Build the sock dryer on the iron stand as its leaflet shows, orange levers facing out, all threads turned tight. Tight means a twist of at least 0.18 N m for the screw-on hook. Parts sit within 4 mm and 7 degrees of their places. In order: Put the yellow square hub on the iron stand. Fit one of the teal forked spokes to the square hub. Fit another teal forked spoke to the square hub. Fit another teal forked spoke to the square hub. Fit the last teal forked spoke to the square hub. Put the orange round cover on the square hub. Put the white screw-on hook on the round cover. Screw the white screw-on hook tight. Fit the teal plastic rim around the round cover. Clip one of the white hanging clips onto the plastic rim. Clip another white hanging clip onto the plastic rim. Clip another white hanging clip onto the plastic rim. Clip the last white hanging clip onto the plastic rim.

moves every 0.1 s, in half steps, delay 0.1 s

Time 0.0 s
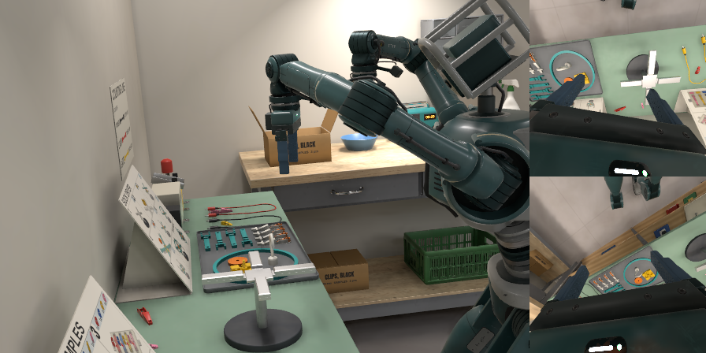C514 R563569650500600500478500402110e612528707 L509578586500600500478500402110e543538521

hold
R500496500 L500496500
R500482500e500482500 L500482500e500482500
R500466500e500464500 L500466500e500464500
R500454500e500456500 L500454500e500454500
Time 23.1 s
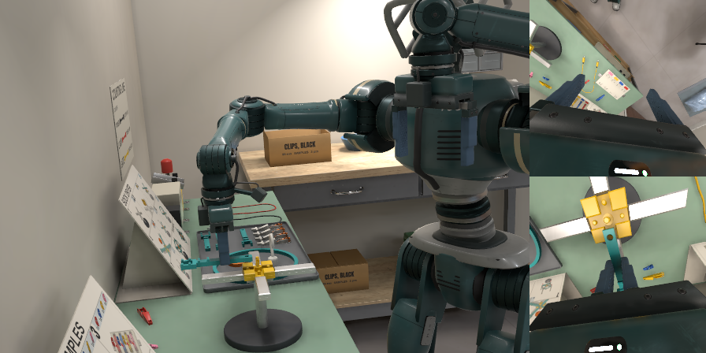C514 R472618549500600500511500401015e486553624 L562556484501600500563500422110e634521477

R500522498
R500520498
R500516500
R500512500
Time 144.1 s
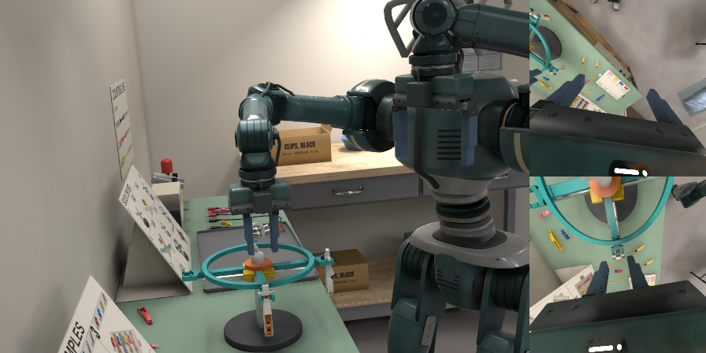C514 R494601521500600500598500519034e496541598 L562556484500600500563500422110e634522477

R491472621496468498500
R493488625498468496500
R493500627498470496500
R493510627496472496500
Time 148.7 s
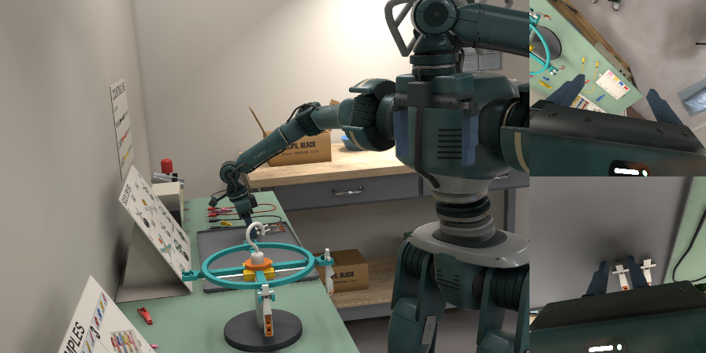C514 R479658710526597504485499599034e531569705 L562556484500600500563500422110e634521477

R500504500498498500500
R500500500498498500466
hold
hold
R500500498
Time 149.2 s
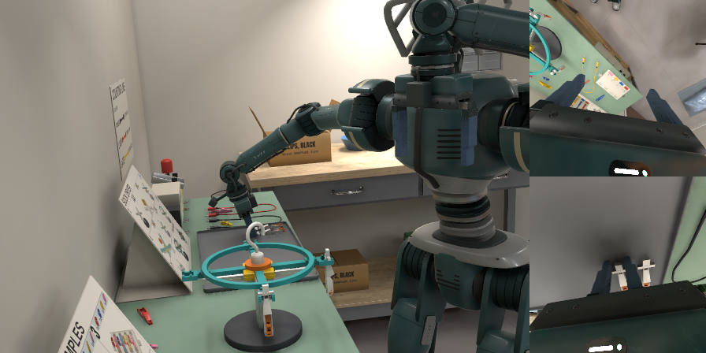C514 R479658710525597504484500599019e532569705 L562556484501600500563500422110e634521477

hold
hold
R500496500
R500480502
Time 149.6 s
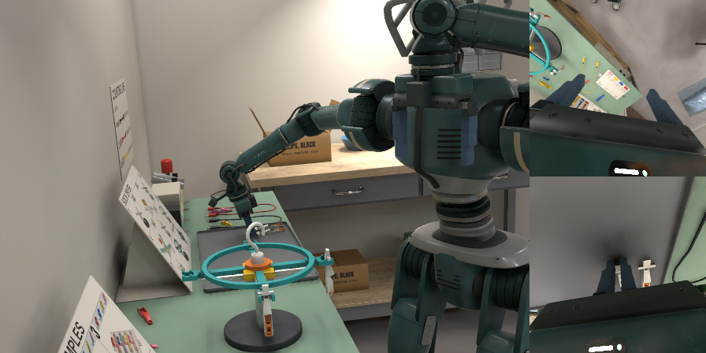C514 R479658710525597504484500599011e532569705 L562555484501600500563500422110e634521477

R500460500
R499436490498494506500e537500516
R499418476497486514500e557502521
R495412446494474526500e575500522
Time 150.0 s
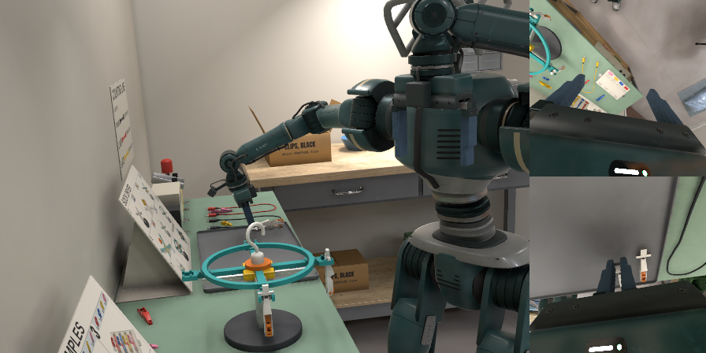C514 R479648708522597504481501598011e536568707 L562556484501600500563500422110e634521477

R493418416488460539500e583502519
R492430394483452545500e577514512
R493442382479450545500e566524504
R495454372472450544500e556532499
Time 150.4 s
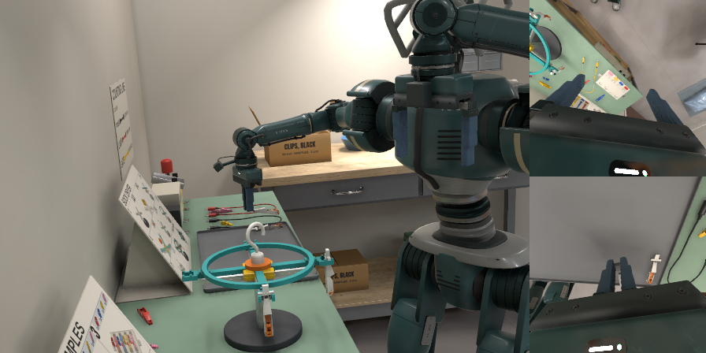C514 R478631690494600496453500588011e553569711 L562555484501600500563500422110e634522477

R496462366466450540500e544536495
R498466360464450536500e528540492
R502468358460450534500e513546487
R504472358456450531500e503550486
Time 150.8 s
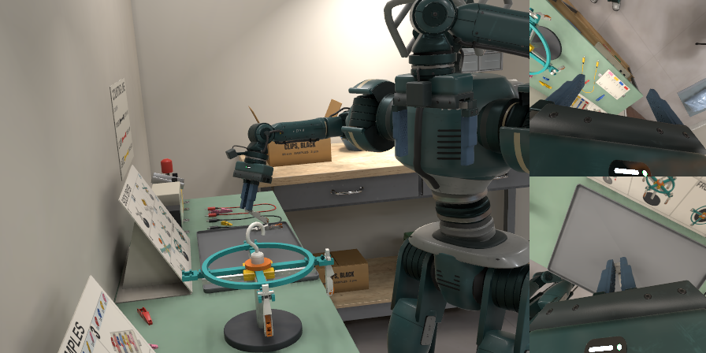C514 R477623661472590467424500565011e562576710 L562555484501600500563500422110e634521477

R506474355453448527500e487550485
R510476355451448523500e471548482
R512476355451448519500e453528489
R514478357449448515500
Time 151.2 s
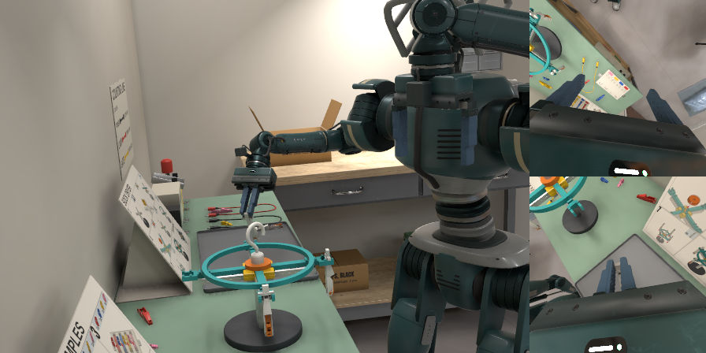C514 R479617631477568430405501532011e560586707 L562555484501600500563500422110e634521477

R516482367448452509500
R512486403460464504500
R508492439474476502500e460532474
R510494457480482501500e469512486
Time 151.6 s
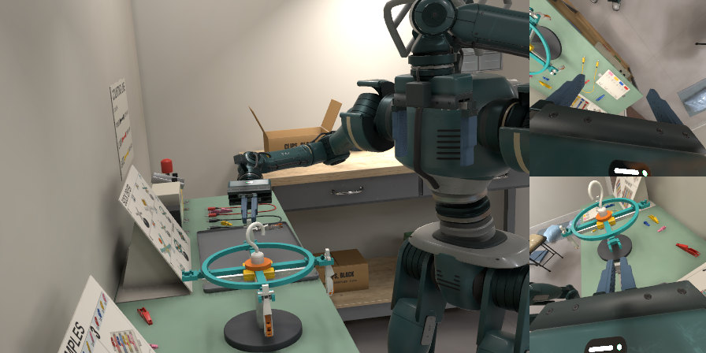C514 R482614608498542409400501502011e546592702 L562555484501600500563500422110e634521477

R510492463480482501500e443436511
R506494464482484501500e415378519
R504500462486486499500e408384499
R504502460488490499500e415410479
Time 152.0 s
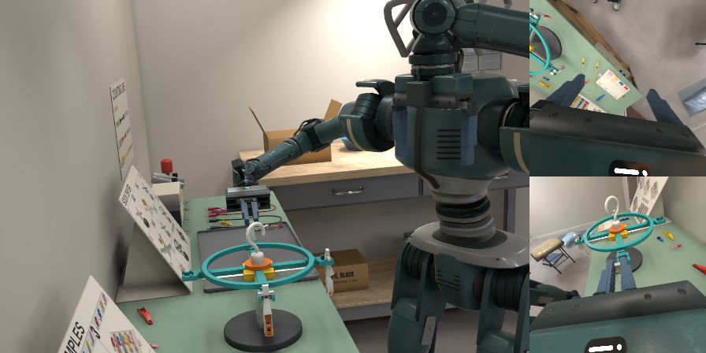C514 R484613600510530405401500490011e534581703 L562555484501600500563500422110e634521477

R504504460492494498500e428432472
R503504476
hold
R500498500498500500500
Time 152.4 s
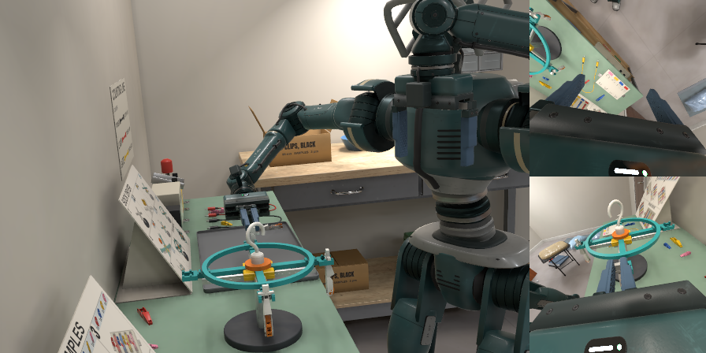C514 R485614593514526404401501485011e520566699 L562556484501600500563500422110e634522477

hold
hold
hold
hold
R493504490
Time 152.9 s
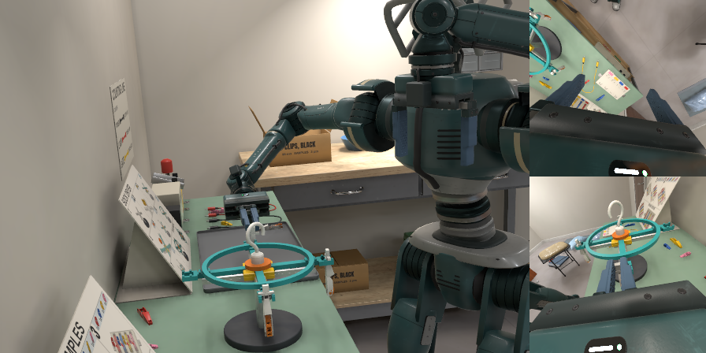C514 R485614593514525404401501485011e519566698 L562555484501600500563500422110e634521477

R487506481502502500500
R491506477
R499506478
R501508484
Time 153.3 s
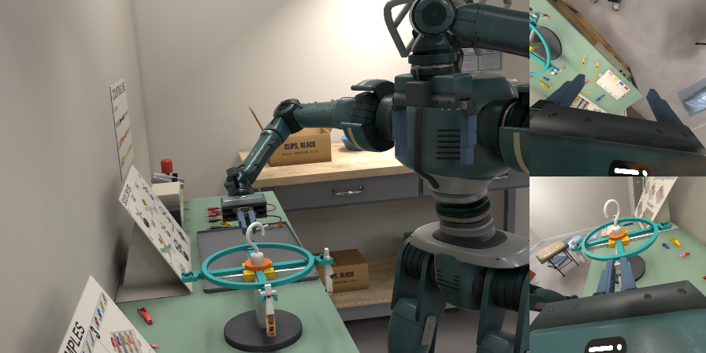C514 R483615590514526405401501486011e516564696 L562555484501600500563500422110e634521477

R501510490
R500512494
R502512494
R502510494
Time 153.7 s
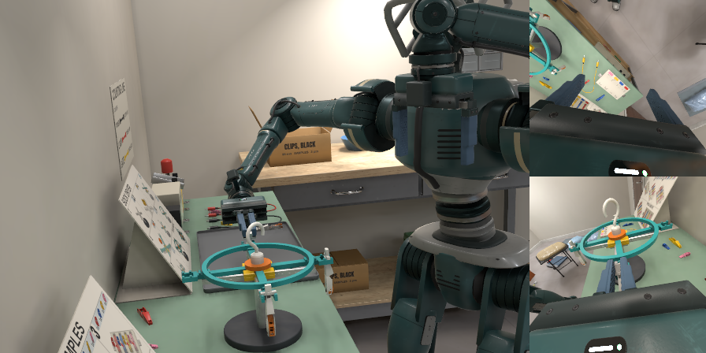C514 R483616589514526404401501486011e513562694 L562555484500600500563500422110e634521477

hold
R502508496
hold
R502506496
R500500502
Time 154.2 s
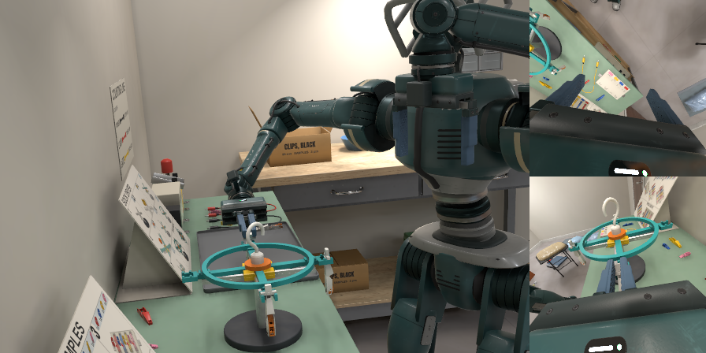C514 R483617589514526404401501486011e513562694 L562555484500600500563500422110e634521477

R500494508
R499486514e513500513
R499486518
R499492512
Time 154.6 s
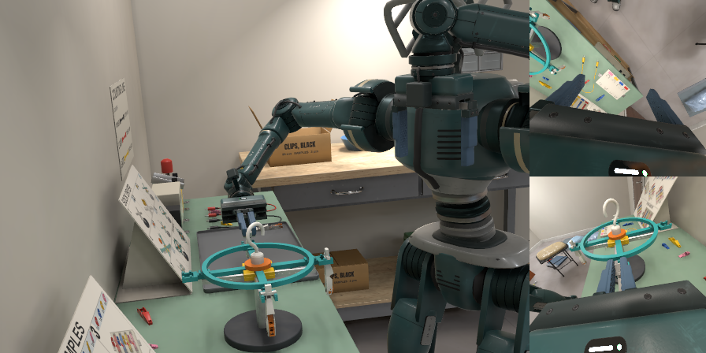C514 R483615591514526404401501486011e516563696 L562555484500600500563500422110e634521477

hold
hold
hold
hold
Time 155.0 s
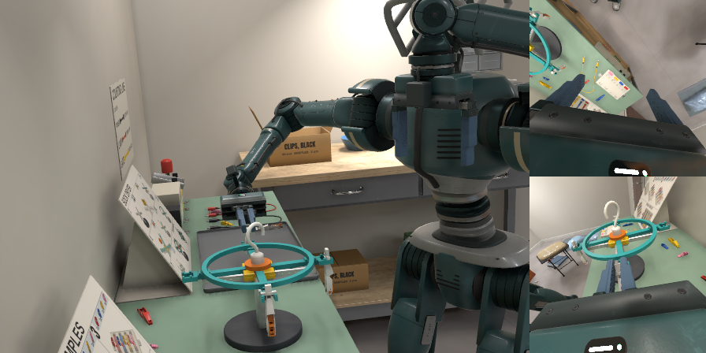C514 R483614592514526404401501486011e516563696 L562555484501600500563500422110e634521477

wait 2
R498500500488496497500
R494498500474494494500
R490498501467496492500e456488461
R490498501469498492500e458496460
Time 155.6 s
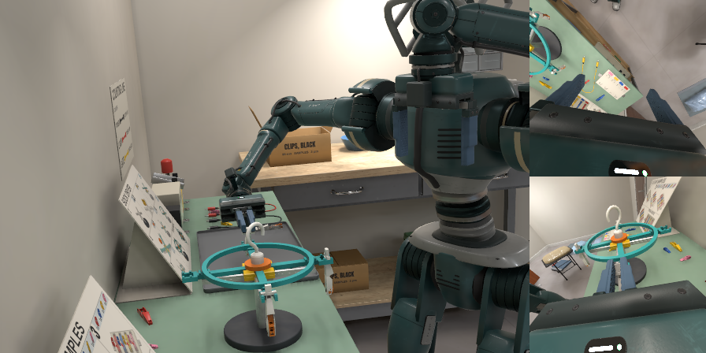C514 R482614592517514402401502483011e510561691 L562555484501600500563500422110e634521477

R494498500480498495500e475504475 Le498504500
hold
R500500500
hold
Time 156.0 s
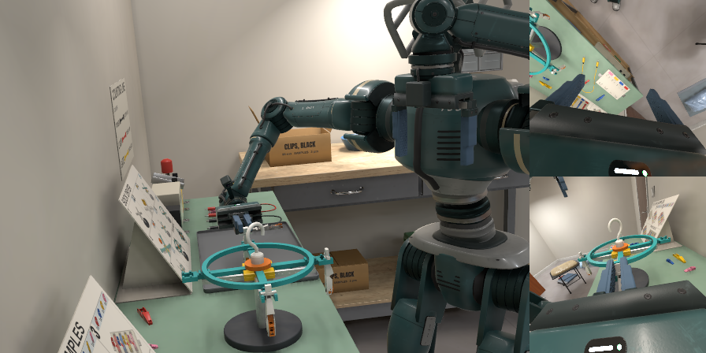C514 R481614592519501402402503481011e507561688 L562555484501600500563500422110e634522477

hold
hold
hold
R503502488500502500500
R507504478
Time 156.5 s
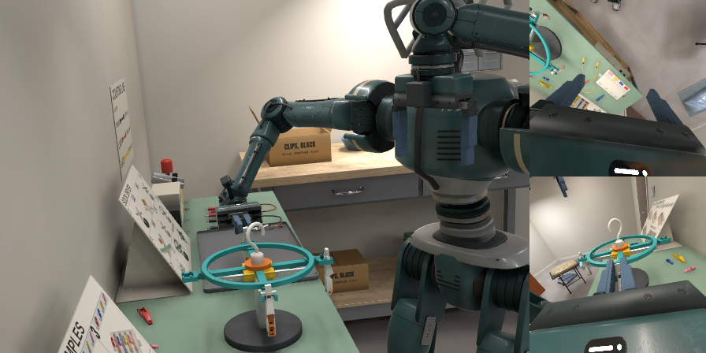C514 R481614592518501402402503482011e507561688 L562555484501600500563500422110e634522477

R507504476
R503506480e491506490 Le500500498
R501508488e496508494
R500512496
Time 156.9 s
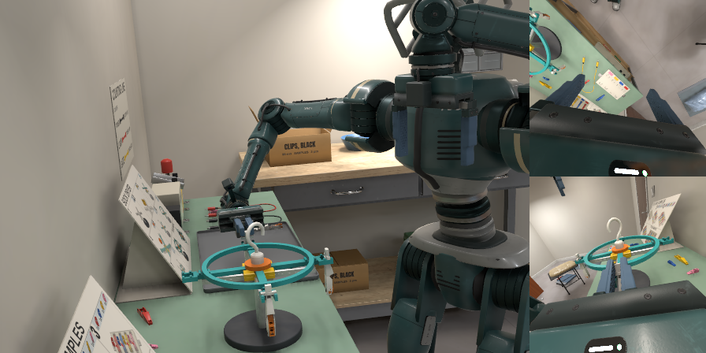C514 R482616587518501402402503482011e504562686 L562555484500600500563500422110e634522477

R498510498
R500510500
hold
hold
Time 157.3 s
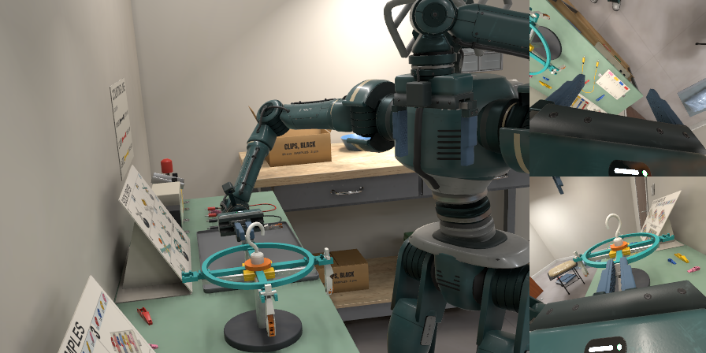C514 R482618586518501402402503482011e503563684 L562555484501600500563500422110e634522477

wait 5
R504500500500502500500
R506500502500504500500
R508500502500504500500
R508500502500504502500
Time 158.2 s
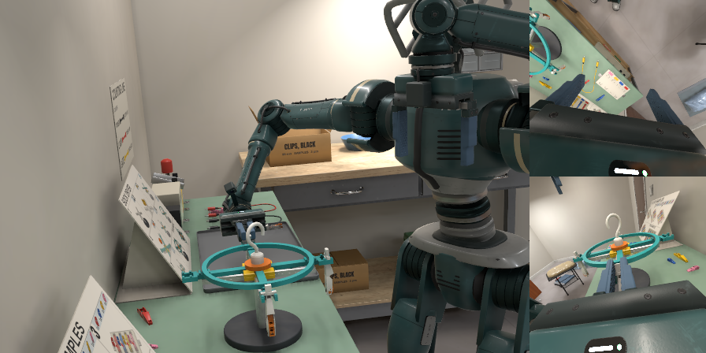C514 R483618587516501401401503484011e504563685 L562555484501600500563500422110e634522477

R508500502500504502500
R508500502502504500500
hold
hold
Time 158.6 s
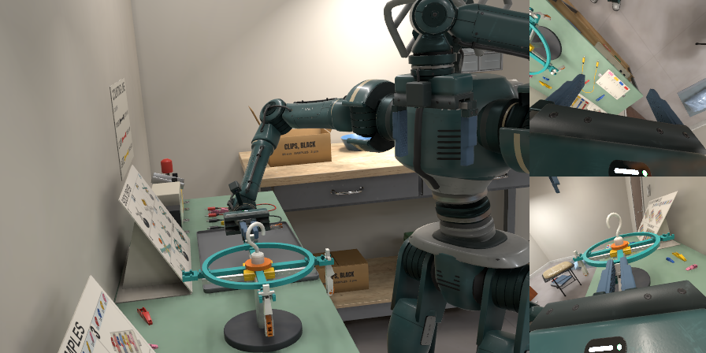C514 R485618587513502401401503487011e506563687 L562555484501600500563500422110e634522477

hold
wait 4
R502500500500502500500
R504500500500504500500
R504500500
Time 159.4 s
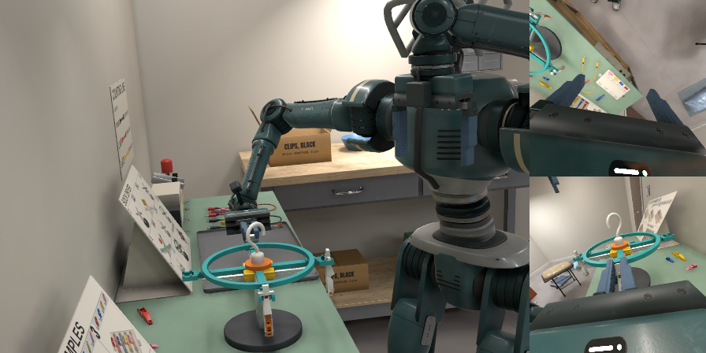C514 R485618587512502401401503488011e506563688 L562555484501600500563500422110e634522477

hold
R496500500
R494502500
hold
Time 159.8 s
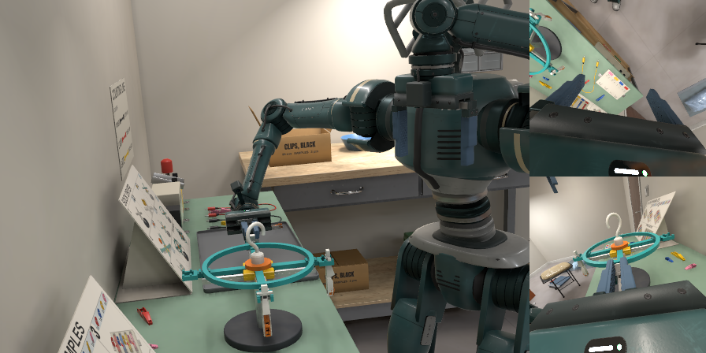C514 R485618587511502401401503489011e506563688 L562555484501600500563500422110e634522477

R498500500
hold
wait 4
R500500500500500500512
hold
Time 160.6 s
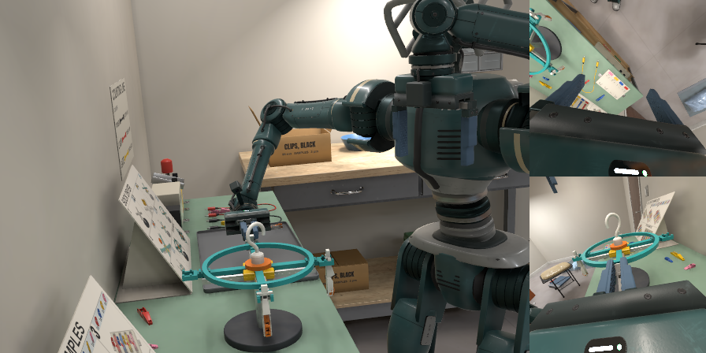C514 R484618587511502401401503489011e506563688 L562555484501600500563500422110e634522477

hold
hold
R502500500512500501500
R504502500538498504500
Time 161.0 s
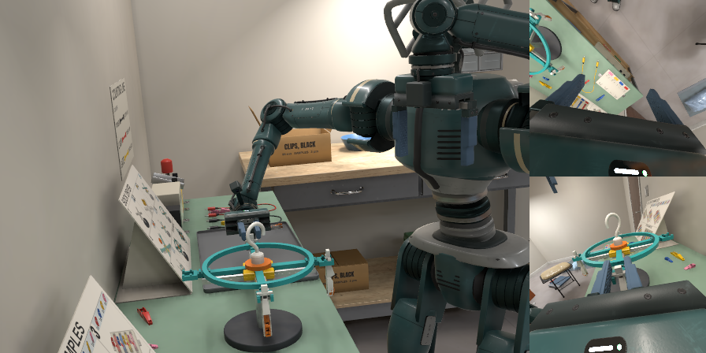C514 R484618587511502401401503489023e506563688 L562555484501600500563500422110e634522477

R502500502550498505500
R498502502548500505500
R498504502544500505500
R498502504544500505500e506486506 Le498500500
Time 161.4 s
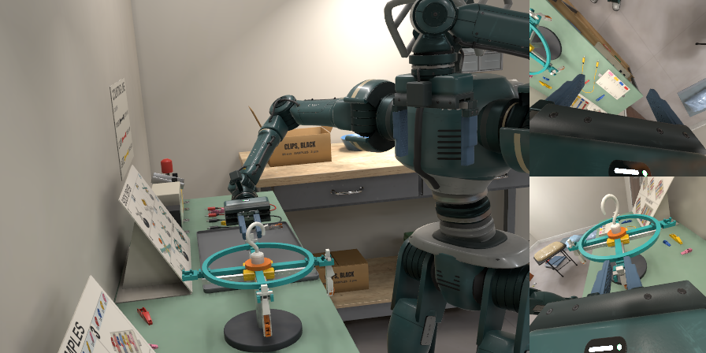C514 R485618587512532406401503489023e513561694 L562555484500600500563500422110e634522477

R498502504544500505500
R500506504546500505500
R496502502546502505500
R496504504546502505500
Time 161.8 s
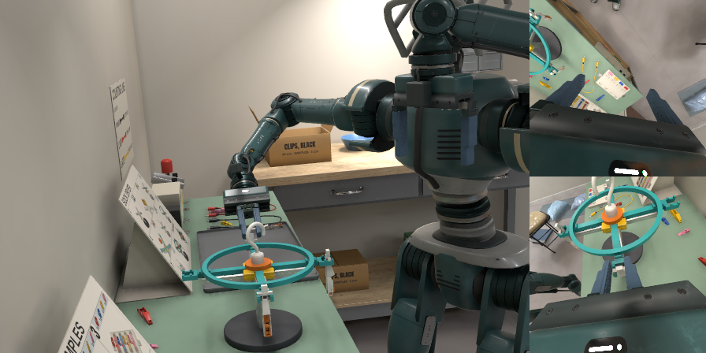C514 R485618587510560420401502489023e513559694 L562555484501600500563500422110e634522477

R496504504558500507500
R496504504573500508500
R494504504581500511500
R494504504581500511500e417494385
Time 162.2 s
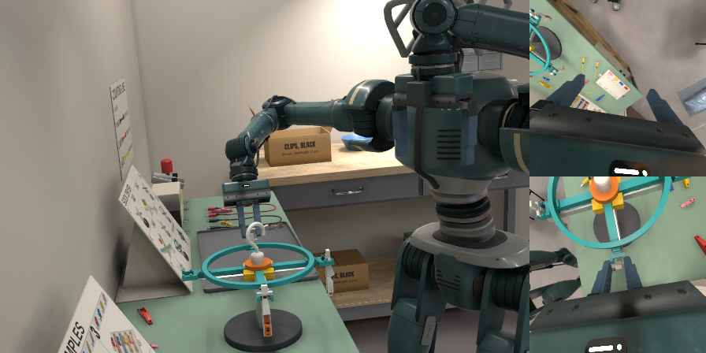C514 R485618588507588453401502489023e504560686 L562555484501600500563500422110e634522477

R496502504575498510500
R498500504565498508500
R500500502540498504500e468488426
R500500502516500501500
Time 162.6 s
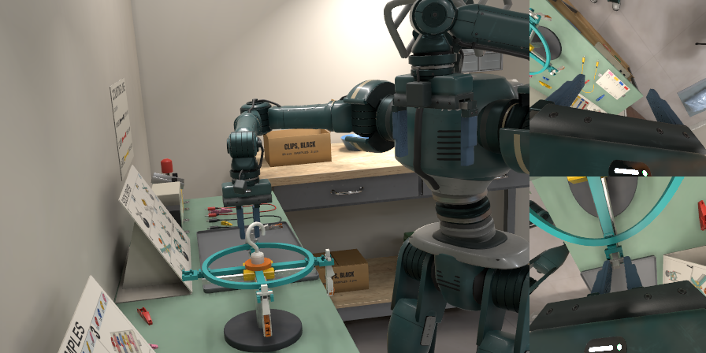C514 R484619588499600509401500488023e489558659 L562555484501600500563500422110e634522477

hold
hold
hold
hold
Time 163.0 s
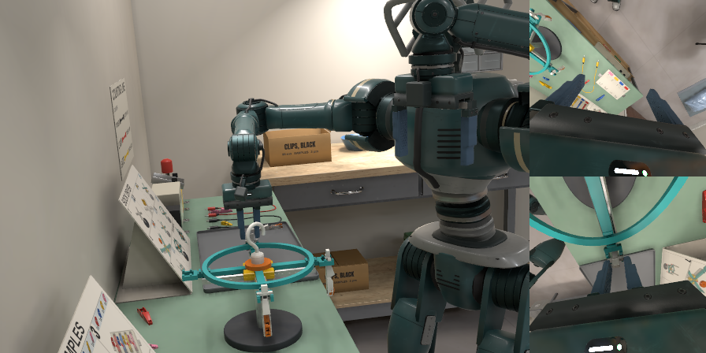C514 R484619589499599512401501488023e489558658 L562555484501600500563500422110e634522477

hold
hold
hold
R506506498500498500500
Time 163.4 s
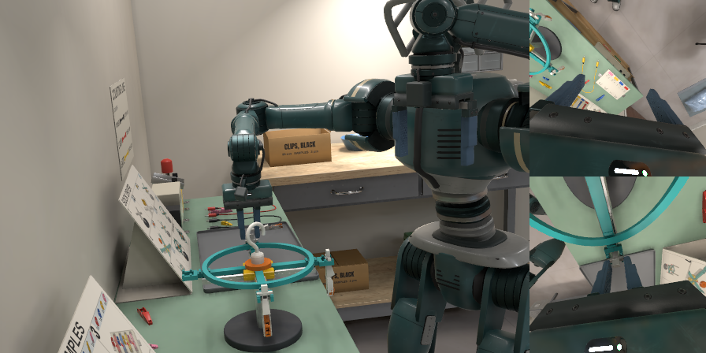C514 R484619589499599512401501488023e489558658 L562555484501600500563500422110e634522477

R510512497500496500477
R506510498500496500500
hold
R500500500
